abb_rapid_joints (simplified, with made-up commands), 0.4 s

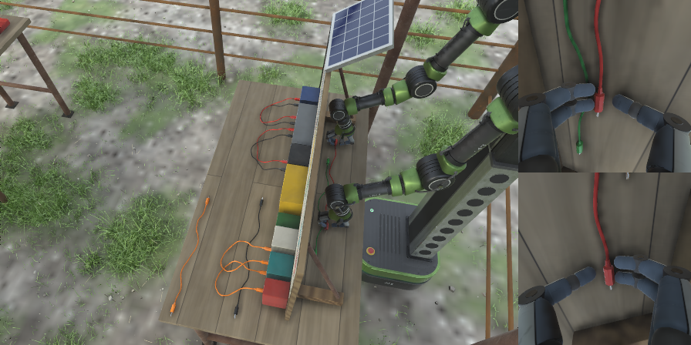R joints -13 14 55 7 -100 14, 471 -125 842, 15 -1 -99, 99 -3 15, 23, tips 0 -20 128, 12 20 131, -12 20 131. L joints 14 9 63 -6 -96 -13, 471 319 843, 26 0 -97, -97 0 -26, 22, tips 0 18 127, 12 -20 131, -12 -20 131. Torso joints 839. Base. Camera 629 1043 2248, 11 -55 -83, -98 -19 0
T_ROB_R: MoveAbsJ [-12.7,14.4,55.3,7.3,-100.1,13.7], v10, fine, tool0;
T_ROB_R: g_MoveTo 22.9;
T_ROB_R: Set_thumb [0.0,-19.8,127.6];
T_ROB_R: Set_index [11.5,20.2,130.8];
T_ROB_R: Set_middle [-11.5,20.2,130.5];
T_ROB_L: MoveAbsJ [13.8,9.4,62.7,-5.7,-96.4,-13.0], v10, fine, tool0;
T_ROB_L: g_MoveTo 21.5;
T_ROB_L: Set_thumb [0.0,18.3,127.1];
T_ROB_L: Set_index [11.5,-20.4,130.9];
T_ROB_L: Set_middle [-11.5,-20.2,130.8];
Set_torso [838.5];
Set_base [0.0,0.0,0.0];

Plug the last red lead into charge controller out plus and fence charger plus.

T_ROB_R: MoveAbsJ [-12.9,14.1,55.1,8.2,-102.2,14.5], v30, fine, tool0;
T_ROB_R: g_MoveTo 4.2;
T_ROB_R: Set_thumb [0.0,-8.1,122.6];
T_ROB_R: Set_index [11.5,9.4,126.6];
T_ROB_R: Set_middle [-11.5,9.7,126.4];
T_ROB_L: MoveAbsJ [13.4,11.1,59.7,-6.5,-100.1,-11.9], v30, fine, tool0;
T_ROB_L: g_MoveTo 11.8;
T_ROB_L: Set_thumb [0.0,14.0,126.4];
T_ROB_L: Set_index [11.5,-13.7,128.8];
T_ROB_L: Set_middle [-11.5,-13.8,128.6];
Set_torso [837.7];
Set_base [0.2,0.1,0.0];
